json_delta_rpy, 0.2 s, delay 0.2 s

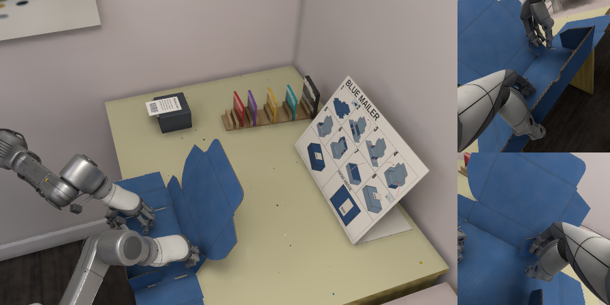R 614 -96 50, 6 18 -98, 100 1 7, 30, tips 15 27 134, 25 72 135, 6 74 135, -11 74 131. L 514 64 22, -6 3 -100, -93 37 6, 80, tips 11 -3 134, 25 -98 136, 6 -99 135, -11 -100 132. Base. Camera 534 -735 1074, 23 67 -71, 95 -32 1

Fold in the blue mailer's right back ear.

{"right": {"position": {"x": 4.0, "y": 3.6, "z": -4.3}, "rotation": {"roll": 0.2, "pitch": -2.1, "yaw": 0.0}}, "left": {"grip": 0.80}}
